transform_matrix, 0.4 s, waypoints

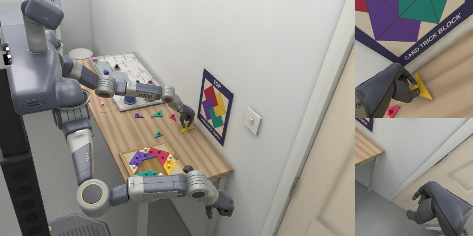R 476 -559 143, 0 0 -100, 100 0 0, 18, tips 15 24 125, 15 70 126, 7 43 74, -10 40 66, -22 39 60. L 702 74 24, 0 0 -100, -100 0 0, 1, tips 15 -34 124, 16 -58 125, 7 -44 73, -10 -40 64, -21 -39 58. Base. Camera -54 -1153 1094, 40 71 -58, 89 -44 8
right matrix: 0.001 1.000 -0.003 0.476 1.000 -0.001 0.000 -0.559 0.000 -0.003 -1.000 0.143; gripper: 0.018; thumb: 0.015 0.024 0.125; index: 0.015 0.070 0.126; middle: 0.007 0.043 0.074; ring: -0.010 0.040 0.066; little: -0.022 0.039 0.060
left matrix: -0.002 -1.000 0.001 0.702 -1.000 0.002 0.000 0.074 0.000 -0.001 -1.000 0.024; gripper: 0.001; thumb: 0.015 -0.034 0.124; index: 0.016 -0.058 0.125; middle: 0.007 -0.044 0.073; ring: -0.010 -0.040 0.064; little: -0.021 -0.039 0.058
base: 0.000 0.000 0.000

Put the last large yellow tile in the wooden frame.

right ring: -0.010 0.040 0.065; little: -0.021 0.039 0.059
left matrix: -0.002 -1.000 0.001 0.702 -1.000 0.002 0.000 0.073 0.000 -0.001 -1.000 0.029; gripper: 0.000; thumb: 0.015 -0.040 0.122; index: 0.017 -0.053 0.124; middle: 0.007 -0.044 0.068; ring: -0.010 -0.040 0.060; little: -0.021 -0.039 0.055
